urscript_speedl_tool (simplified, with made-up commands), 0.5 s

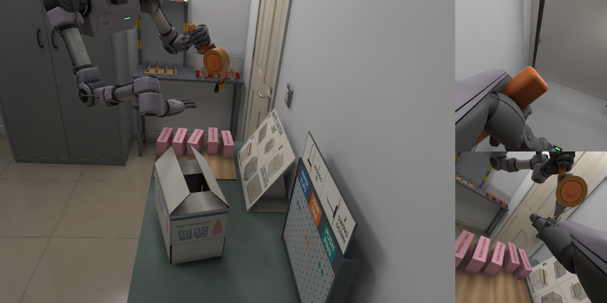R -155 669 1249, 16 93 34, 40 -37 84, 29, tips 56 104 74, 30 143 97, 5 153 102, -20 145 97, -44 122 85. L -132 406 1501, -57 -1 -82, -58 72 40, 6, tips 15 -10 124, 20 -33 78, 5 -30 77, -10 -25 73, -24 -26 78. Base. Camera 1803, 4 53 84, 100 -8 0

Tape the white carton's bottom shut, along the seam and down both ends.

right: speedl(in_tool([0.000, 0.000, 0.000, 0.00, 0.00, 0.00]), a=5)
right: rq_move(178)
right: set_thumb([0.000, 0.000, 0.000])
right: set_index([0.000, 0.000, 0.000])
right: set_middle([0.000, 0.000, 0.000])
right: set_ring([0.000, 0.000, 0.000])
right: set_little([0.000, 0.000, 0.000])
left: speedl(in_tool([0.000, 0.000, -0.001, 0.00, -0.02, -0.01]), a=5)
left: rq_move(238)
left: set_thumb([0.000, 0.000, 0.000])
left: set_index([0.000, 0.000, 0.000])
left: set_middle([0.000, 0.000, 0.000])
left: set_ring([0.000, 0.000, 0.000])
left: set_little([0.000, 0.000, 0.000])
set_base([0.056, -0.095, -0.558])
